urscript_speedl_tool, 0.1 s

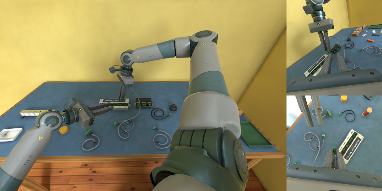R -134 455 581, -24 97 -5, -47 -7 88, 14. L -180 424 466, 63 35 69, 69 16 -71, 22. Camera 596, 0 60 80, 100 -1 0

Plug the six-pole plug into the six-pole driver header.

speedl(in_tool([0.031, -0.094, -0.040, 0.02, 0.35, -0.52]), a=5) # right
rq_move(239) # right
speedl(in_tool([-0.005, -0.008, 0.087, 0.00, 0.00, 0.00]), a=5) # left
rq_move(211) # left
